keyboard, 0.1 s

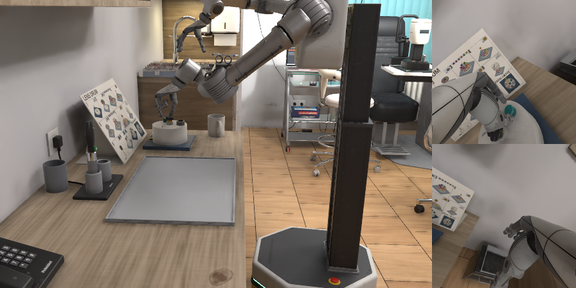R -118 195 2150, 0 100 0, -96 0 27, 104, tips 9 -10 133, 25 112 135, 7 113 135, -11 113 131. L -218 449 1874, -1 100 1, 99 1 -16, 15, tips 15 -29 134, 16 -72 136, 7 -48 68, -11 -47 61. Base. Camera 574, 0 30 95, 100 -1 0

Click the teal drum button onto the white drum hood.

L> d3 r12 s4 e2 z14 thumb -1 4 0 index 0 -3 0 middle -1 -1 1 ring 0 -1 1
